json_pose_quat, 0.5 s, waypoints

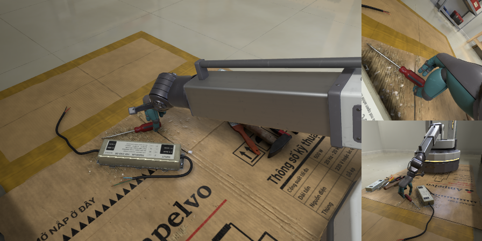R 843 21 35, 1 0 -100, 90 -45 1, 38, tips 15 21 122, 24 74 123, 6 74 123, -9 31 78, -18 32 70. Camera 325 434 655, 51 -53 -68, -72 -69 0
{"arm": {"position": [0.843, 0.021, 0.035], "rotation": [0.002, 0.850, 0.527, 0.003], "gripper": 0.038, "thumb": [0.015, 0.021, 0.122], "index": [0.024, 0.074, 0.123], "middle": [0.006, 0.074, 0.123], "ring": [-0.009, 0.031, 0.078], "little": [-0.018, 0.032, 0.070]}}

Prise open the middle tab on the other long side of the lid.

{"arm": {"position": [0.843, 0.021, 0.022], "rotation": [0.006, 0.848, 0.530, 0.005], "index": [0.024, 0.075, 0.123], "middle": [0.007, 0.075, 0.123], "ring": [-0.009, 0.032, 0.078], "little": [-0.018, 0.033, 0.070]}}
